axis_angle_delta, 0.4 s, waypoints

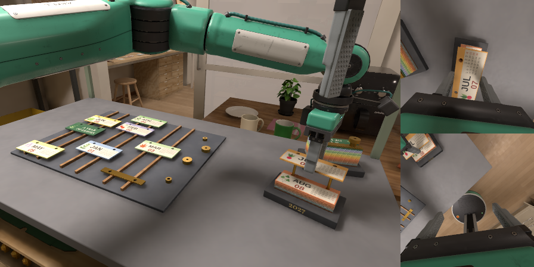R 498 -60 334, 0 0 -100, 0 -100 0, 110. L 727 125 114, 0 0 -100, -94 -35 1, 57. Base. Camera 269 -131 387, 48 76 -43, 86 -51 4

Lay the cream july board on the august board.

right position: 0.0 0.0 0.0; rotation: -0.69 -0.72 0.01 0.1
left position: -0.1 0.0 -1.0; gripper: 4.6
base: 0.0 0.0 0.0
